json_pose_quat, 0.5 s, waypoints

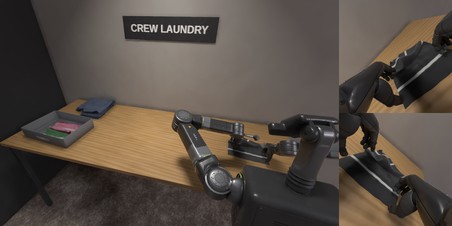R 492 -72 40, 9 1 -100, 99 7 9, 38, tips 15 20 125, 21 73 125, 4 73 125, -13 74 122, -28 75 109. L 529 105 62, 9 -1 -100, -98 18 -9, 63, tips 15 -11 124, 21 -99 126, 4 -80 125, -12 -81 122, -28 -104 102. Base. Camera -339 292 733, 83 25 -50, 30 -95 2
{"right": {"position": [0.492, -0.072, 0.040], "rotation": [0.030, 0.680, 0.732, 0.033], "gripper": 0.038, "thumb": [0.015, 0.020, 0.125], "index": [0.021, 0.073, 0.125], "middle": [0.004, 0.073, 0.125], "ring": [-0.013, 0.074, 0.122], "little": [-0.028, 0.075, 0.109]}, "left": {"position": [0.529, 0.105, 0.062], "rotation": [0.029, -0.639, 0.768, -0.033], "gripper": 0.063, "thumb": [0.015, -0.011, 0.124], "index": [0.021, -0.099, 0.126], "middle": [0.004, -0.080, 0.125], "ring": [-0.012, -0.081, 0.122], "little": [-0.028, -0.104, 0.102]}, "base": [0.000, 0.000, 0.000]}

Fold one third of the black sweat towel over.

{"right": {"position": [0.491, -0.071, 0.038], "little": [-0.028, 0.076, 0.109]}, "left": {"position": [0.501, 0.104, 0.038], "rotation": [0.029, -0.635, 0.771, -0.033], "gripper": 0.055, "thumb": [0.015, -0.018, 0.124], "index": [0.021, -0.104, 0.124], "middle": [0.004, -0.074, 0.125], "ring": [-0.012, -0.074, 0.122]}}
